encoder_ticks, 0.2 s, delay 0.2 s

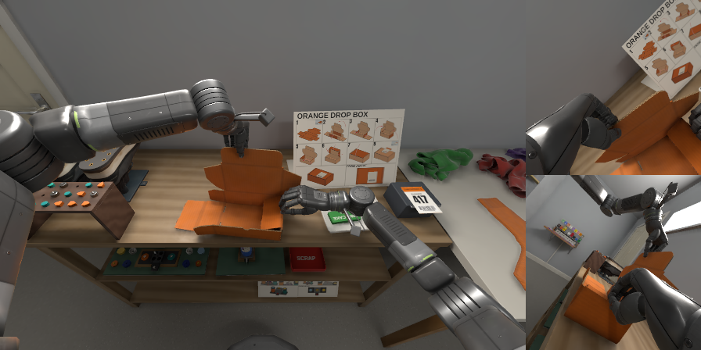R joints 34 32 -38 76 125 -62 -87, 477 -74 876, 7 70 -71, 7 70 71, 0, tips 16 51 117, 20 58 123, 4 62 123, -12 63 121, -27 65 109. L joints 100 29 -93 95 63 -70 62, 565 61 1051, 5 -1 -100, -98 17 -5, 0, tips 15 -38 124, 21 -51 126, 4 -50 125, -13 -49 122, -28 -50 110. Torso joints 312. Base. Head 0 42. Camera 89 -1 1408, 73 0 -69, 0 -100 0
2437,2414,1618,2915,3468,1341,1056,0,16,51,117,20,58,123,4,62,123,-12,63,121,-27,65,109,3184,2376,994,3125,2761,1256,2754,0,15,-38,124,21,-51,126,4,-50,125,-13,-49,122,-28,-50,110,312,0,0,2048,2049,2525

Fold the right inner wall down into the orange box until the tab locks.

2491,2438,1546,2968,3363,1389,1176,19,15,30,124,22,65,126,4,62,126,-13,63,121,-27,65,109,3183,2374,994,3123,2761,1257,2756,0,18,-68,110,20,-35,118,4,-44,122,-11,-42,118,-27,-48,109,312,0,0,2048,2049,2525
